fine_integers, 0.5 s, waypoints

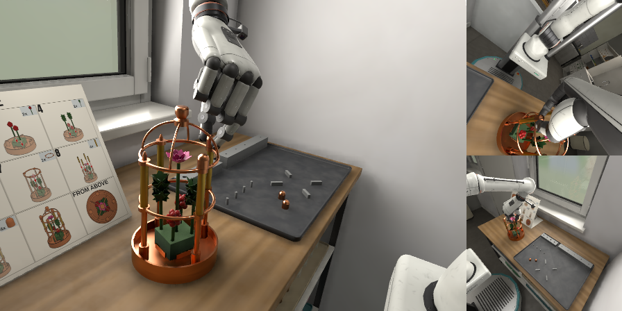R 525 16 231, 12 26 -96, -94 34 -2, 2, tips 22 49 176, 22 82 178, 9 64 89, -15 61 79, -31 60 72. Base. Camera 228 486 412, 44 -82 -36, -86 -50 11
52498,1581,23139,-16667,23561,2107,240,2194,4939,17610,2243,8210,17792,940,6409,8905,-1473,6124,7902,-3143,5994,7201,0,0,0

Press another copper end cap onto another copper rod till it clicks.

52424,1617,22955,-16660,23563,2113,68,2192,4834,17609,2248,8320,17774,931,6418,8909,-1508,6167,7856,-3076,5986,7199,5,-17,0
